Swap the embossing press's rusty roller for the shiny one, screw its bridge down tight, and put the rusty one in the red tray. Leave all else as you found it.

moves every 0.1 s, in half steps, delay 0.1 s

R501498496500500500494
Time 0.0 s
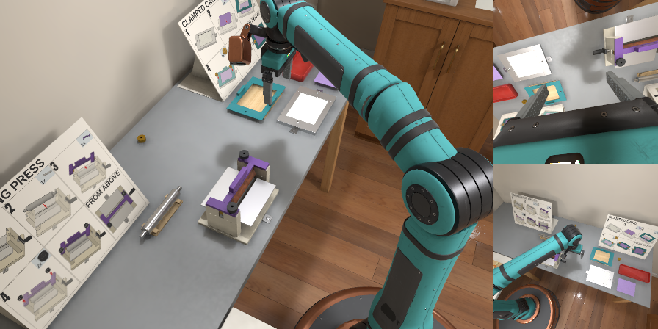C548 R517687482500600500454500411110

R497504491500508500500
R487512481500520500489
R476524468500536500500
R466534454500550500488
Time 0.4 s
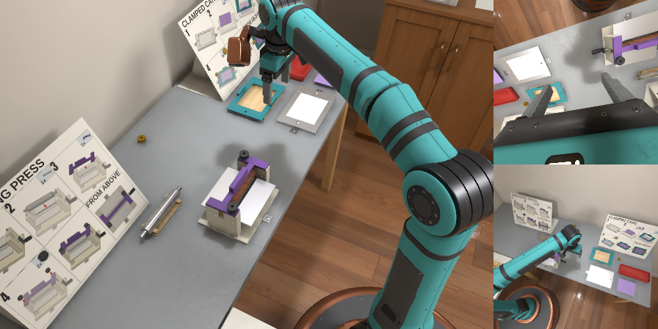C548 R516688480500600500448500415093

R459544444500564500500
R452550437502570501488
R451554435502574501500
R449556432500576500488
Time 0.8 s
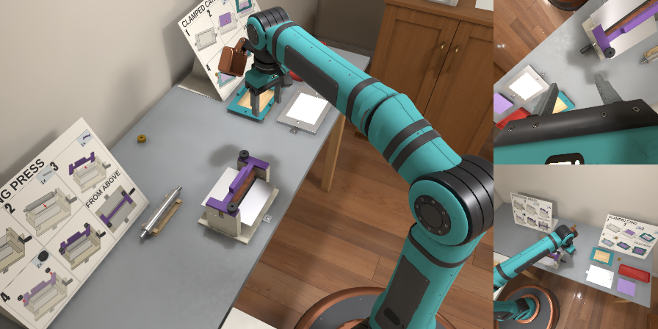C548 R509696471500600500421500439069

R449554432499578502500
R449554434499576502490
R452554437499572502500
R459552444500564500495
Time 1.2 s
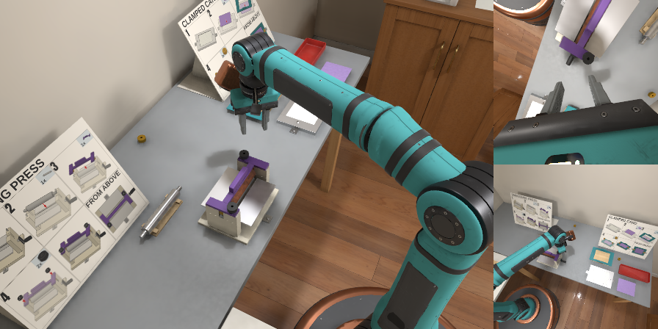C548 R501705462500600500404500474047

R468552455500550500500
R480552471502534501497
R489552482
R496548493500508500500
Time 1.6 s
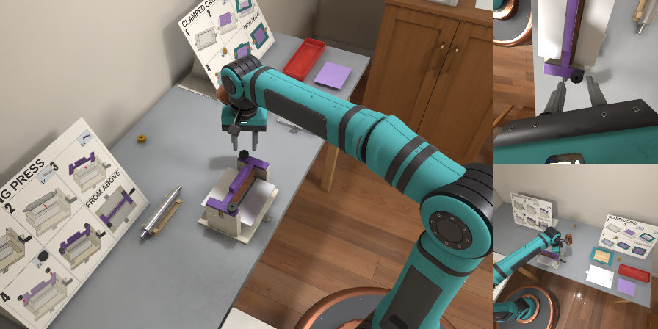C548 R495715454500600500400500507039

R499536496
R501520498
hold
hold
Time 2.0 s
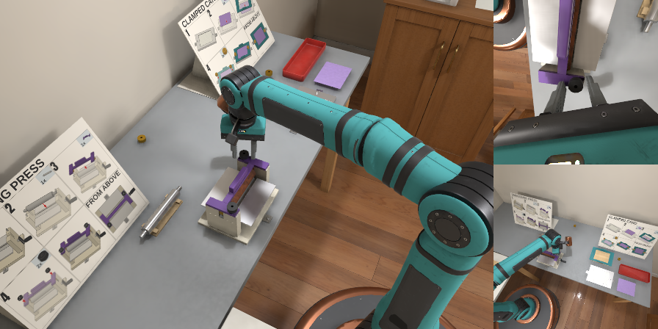C548 R494721453501600500400501509039

R501498498
hold
hold
hold
R501496496
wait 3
R502496499
R502496501501500502461
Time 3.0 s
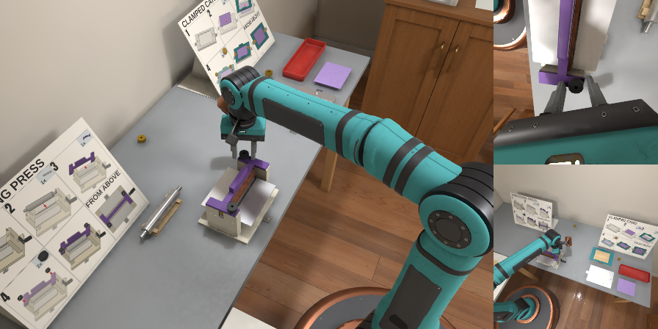C548 R494721453500600500400500509039

hold
hold
hold
R502498499500492500500
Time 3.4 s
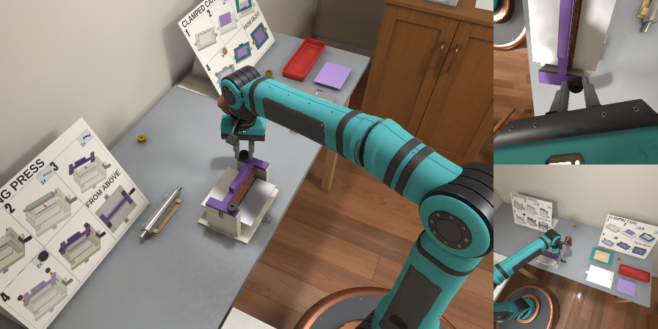C548 R494721453500600500400500509026

R502498499500456500500
R502498499500414500500
R502498499500382500500
R501498498500368500500
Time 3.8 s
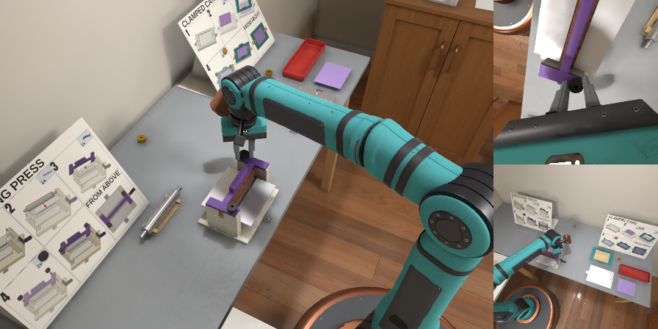C548 R495721453500600500402500479026

R501498498500364500500
R501498498500362500500
R501498498500362500500
R501498498500364500500
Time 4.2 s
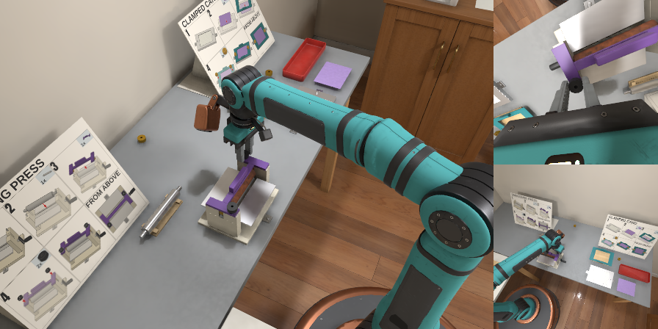C548 R495721453500600500446500416026

R501498498500364500500
R499498498500364500500
R499498498500362500500
R499498496500362500500
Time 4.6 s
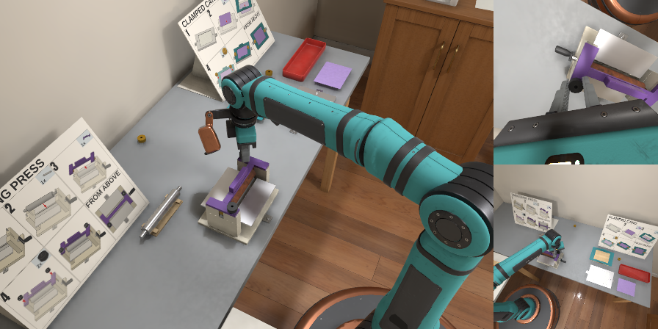C548 R495721454500600500523500403026

R499498496502362501500
R499498496502362501500
R500498494500364500500
R500498494500364500500
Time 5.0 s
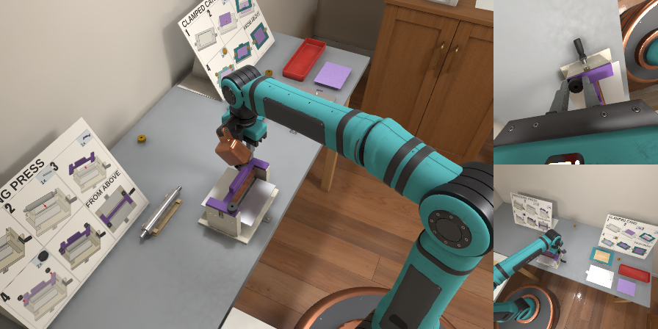C548 R495721454500600501586500449026

R500498494500364500500
R502498494500368500500
R502498494500394500500
R502498494500426500510
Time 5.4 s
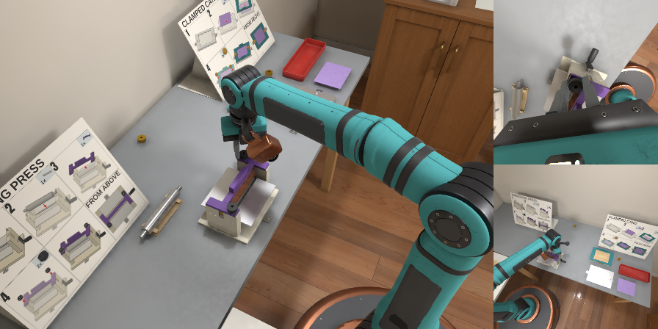C548 R494721454500600500597500524026

R502498492500458500508
hold
R501498498
hold
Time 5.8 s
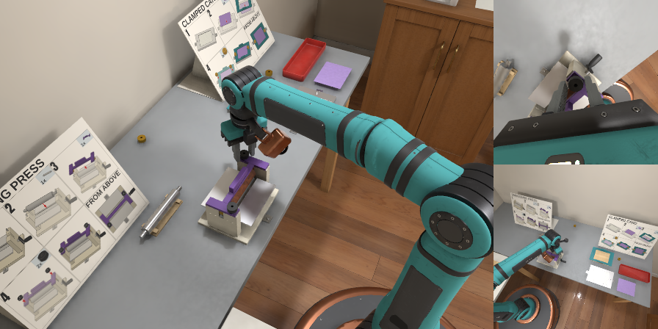C548 R495721453499600500588500547034

hold
hold
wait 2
R501498498500546500500
R501498498500594500500
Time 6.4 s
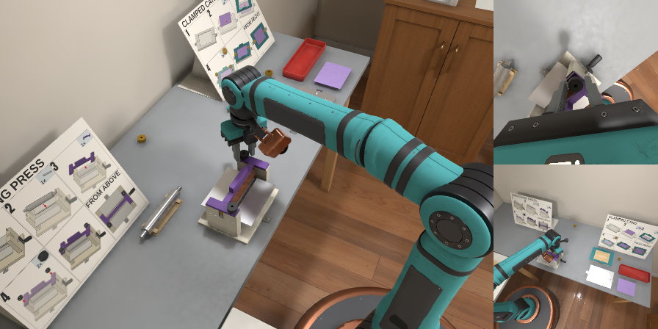C548 R495721453500600500589500546034

R501498498500628500500
R501496498500640500500
R502496499500642500500
R502498499499642502500
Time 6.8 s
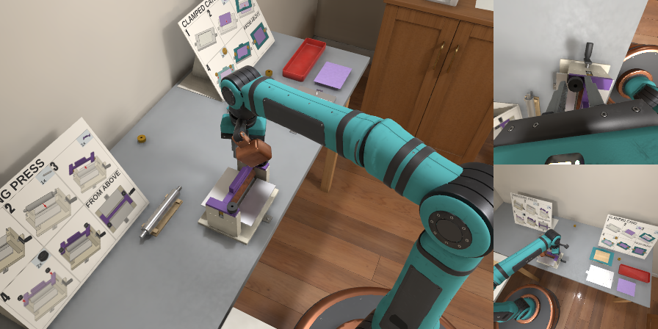C548 R494721453500600500597500477034

R502498499499642502500
R501498498499644502500
R501498498500644500500
R501498498500644500500
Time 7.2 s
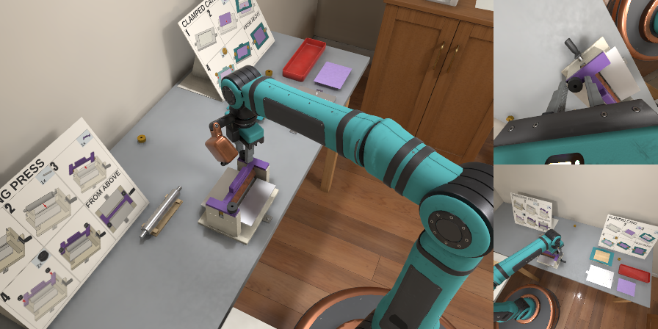C548 R495721453500600500549500413034

R501498498500642500500
R501498498501642502500
R501498498502642501500
R503496497502642501500
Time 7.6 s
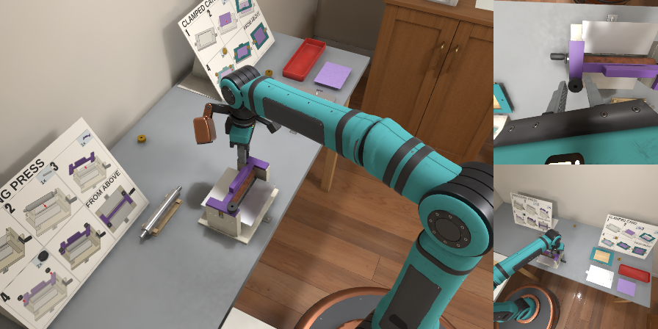C548 R494721453500600500468500405034

R501496496500642500500
R501498498500644500500
R501498498500644500500
R501498498502644501500
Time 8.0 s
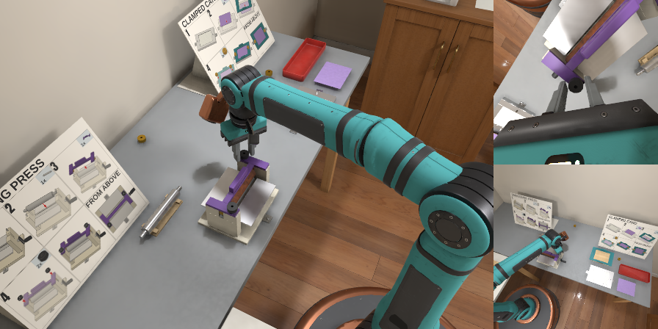C548 R494721453500600500408500460034

R501498498502642501500
R501498498502642501500
R501498498500642500500
R502496499500644500500
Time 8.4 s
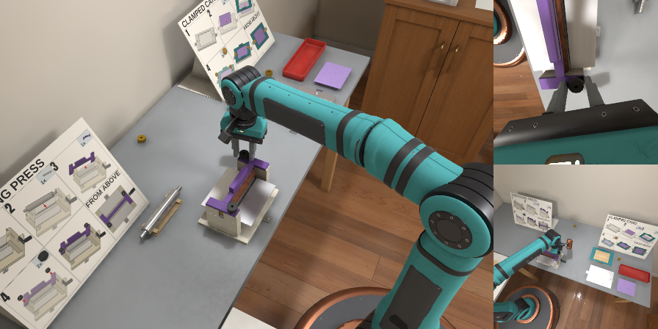C548 R494721453500600500409500541034

R502496499500644500500
R501498498500642500500
R501498498500642500500
R501498498500642500500
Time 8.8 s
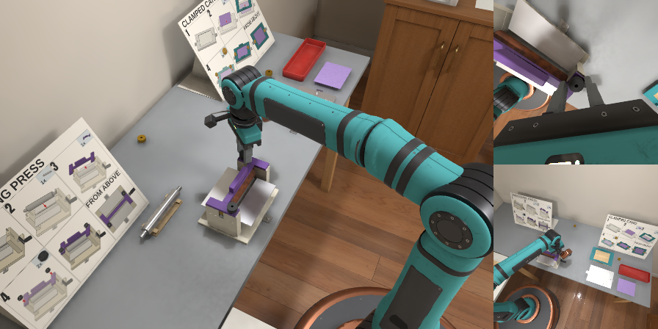C548 R495721453500600500470499595034

R501498498500644500500
R501498498500636500500
R501498498500596500500
R501498498498552501500
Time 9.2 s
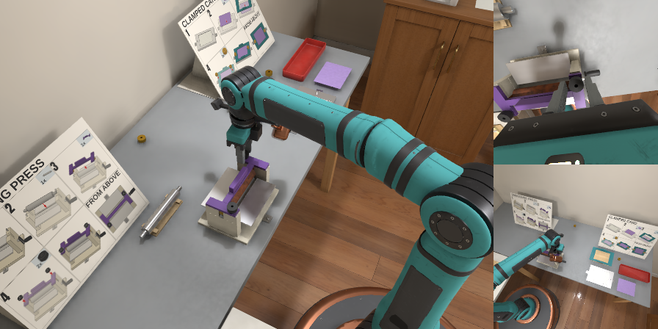C548 R494721453500600501548499588034

hold
R502498499500504500466
R502496499500500500500
hold
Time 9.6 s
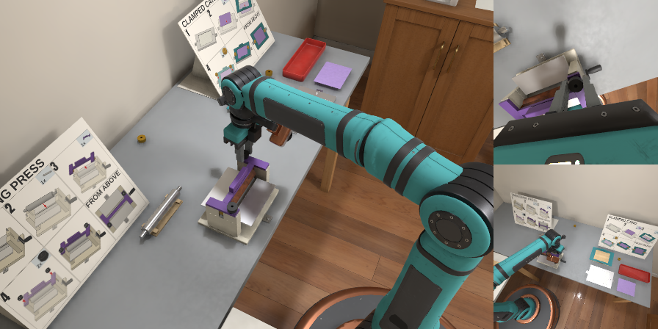C548 R495721453500600500560500580026

hold
R501496496500492500500
R501496496500454500500
R501496496500410500500
R501496496500378500500
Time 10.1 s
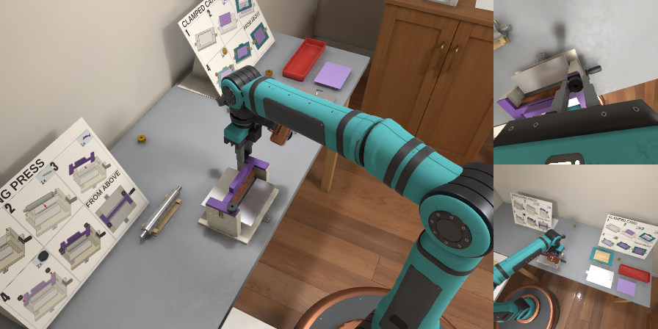C548 R495721453500600500554500584026

R501496496500366500500
R501496496500362500500
R501496496500360500500
R501496496500358500500
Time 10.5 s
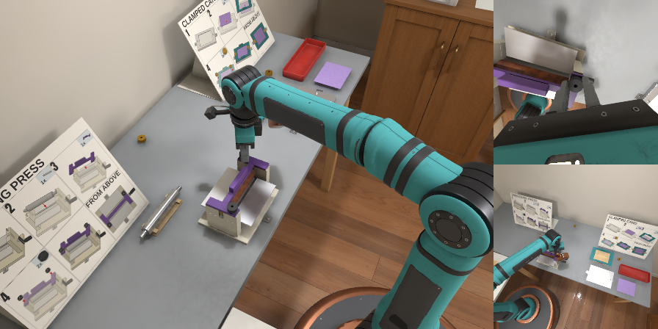C548 R495721454500600500485500599026

R501496496502358501500
R501496496502358501500
R501496496502358501500
R501496496502358501500
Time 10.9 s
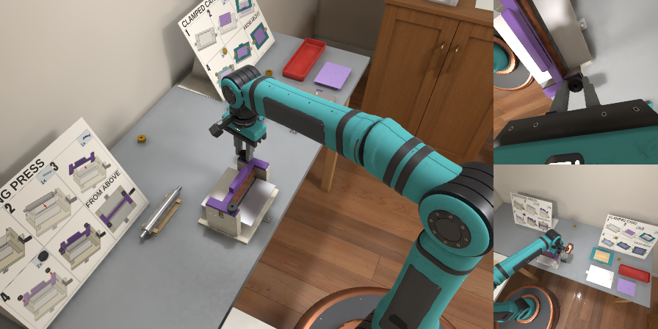C548 R495721454500600500423500564026

R502496494500358500500
R502496494500360500500
R502496494500360500500
R502496494500358500500
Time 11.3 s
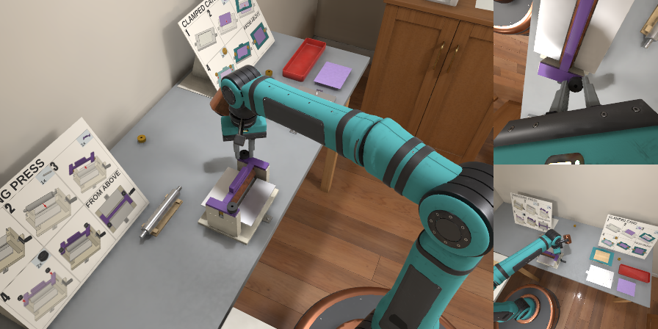C548 R494721454500600500401500488026

R502496494500358500500
R502496494500358500500
R504496495500360500500
R504496495501358498500
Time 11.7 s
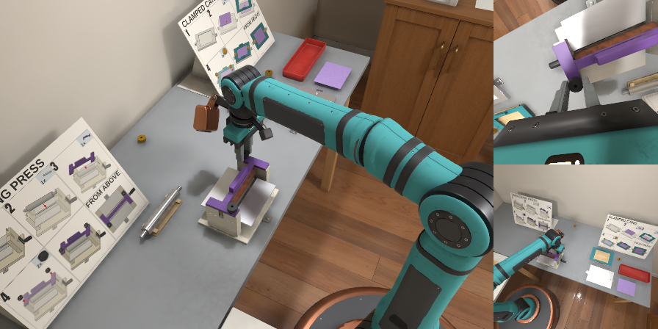C548 R494721454500600500449500414026

R503496497501358498500
R503496497501358498500
R503496497501360498500
R503496497502360501500
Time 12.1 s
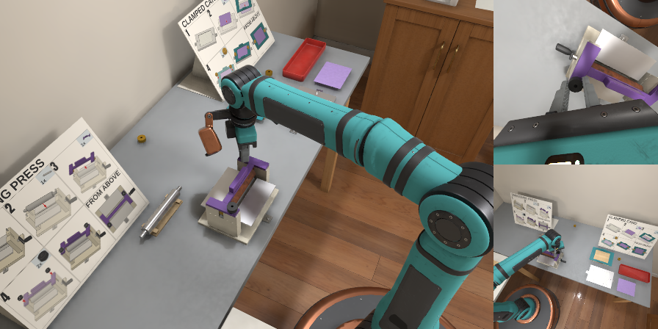C548 R494721453500600500528500404026

R503496497502358501500
R503496497502358501500
R503496497502358499500
R503496497502360499500
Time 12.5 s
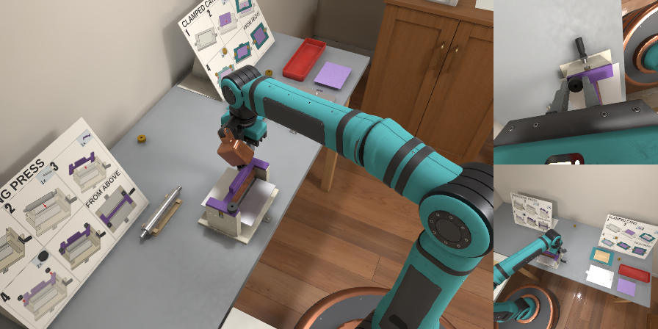C548 R494721453500600500589500455026

R503496497501364498500
R503496497500390500500
R501496496500424500510
R501496498501458498508
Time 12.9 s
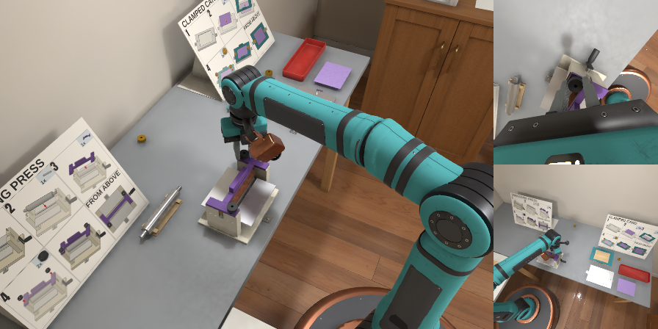C548 R494721453499600500596500529026

hold
R501498498
R501500498500498500500
hold
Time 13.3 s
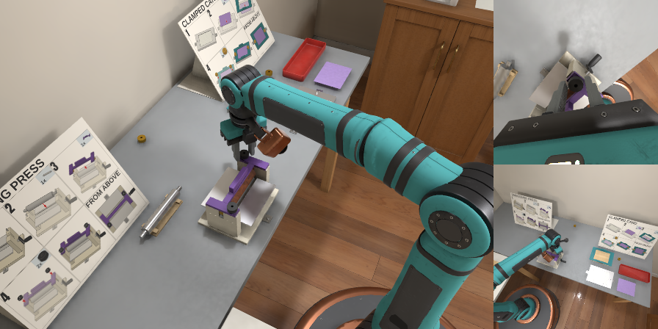C548 R494720453500600500589500546034

R502498499
hold
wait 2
R501498498500546500500
R501498498500592500500
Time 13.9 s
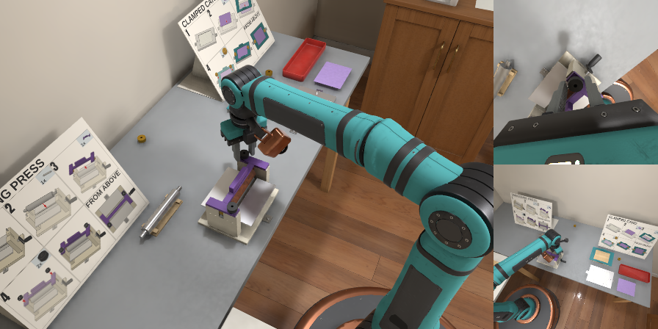C548 R495721453500600500588500547034

R501498498500628500500
R501498498499640502500
R501498498499642502500
R502498499499642502500
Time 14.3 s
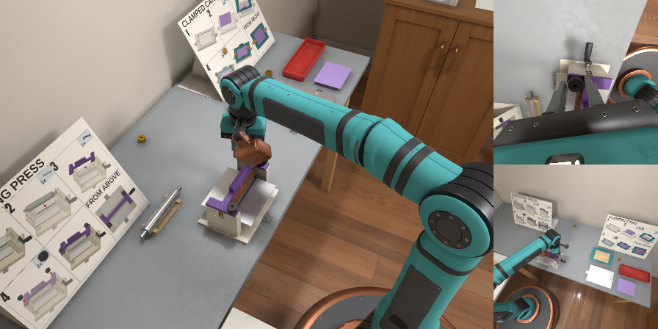C548 R494721453500600500597500477034

R502496499500642500500
R501496498500642500500
R501498498500644500500
R501498498502644501500
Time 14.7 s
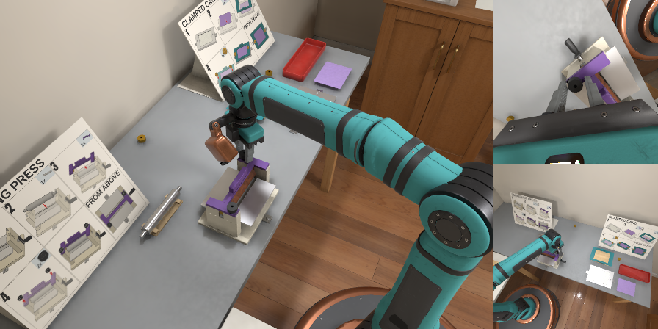C548 R494721453500600500548500413034

R501498498502642501500
R501498496502642501500
R501498496499642502500
R502498499499642502500
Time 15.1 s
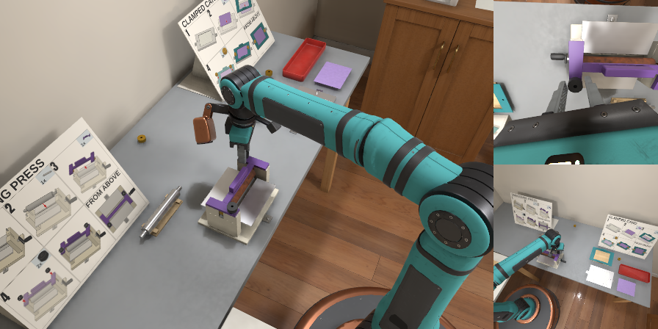C548 R494721453500600500468500405034

R502496499499642502500
R501496498502642501500
R501498498502644501500
R501498498500644500500
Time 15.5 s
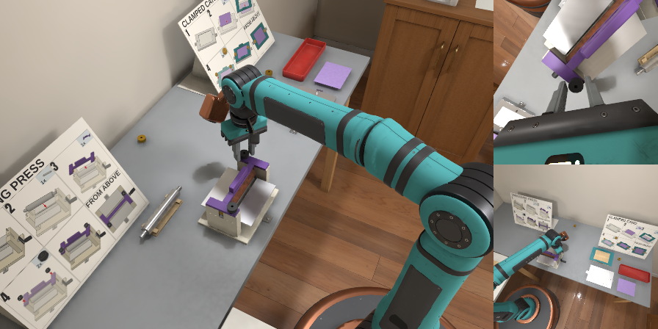C548 R495721453500600500408500460034

R501498498500644500500
R501498498500642500500
R501498498500642500500
R501498498500642500500
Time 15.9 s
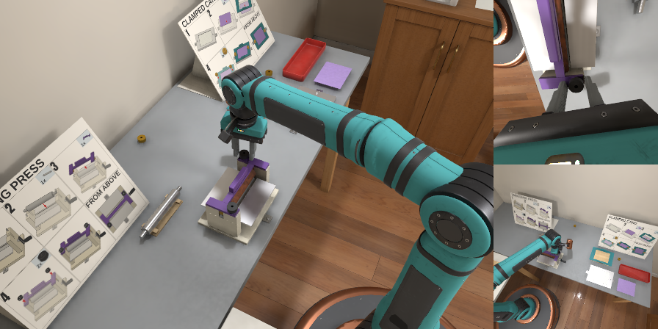C548 R494721453499600500409499542034

R501496498500642500500
R501496498500642500500
R501498498500642500500
R501498498498642499500
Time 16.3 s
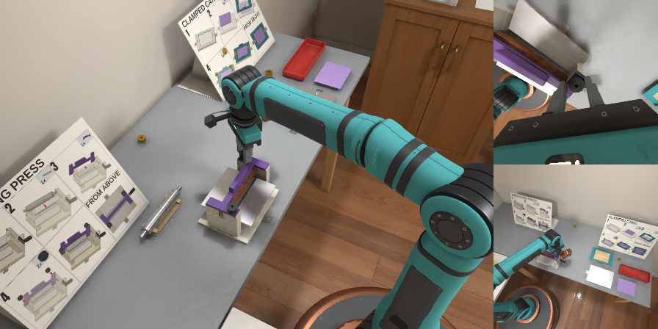C548 R494721453499600501469499595034

R502498499498642499500
R502498499498636499500
R502498499500598500500
R501498498
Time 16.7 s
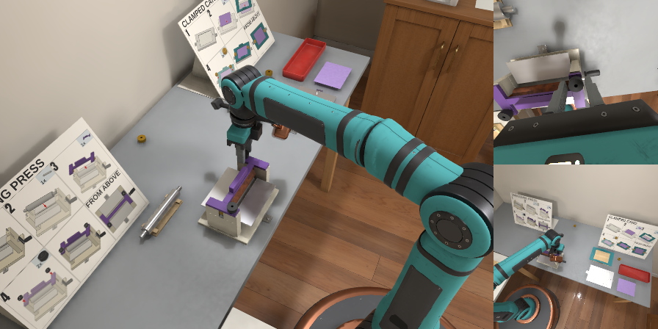C548 R495721453500600500548500588034

hold
R501498498500504500466
hold
hold
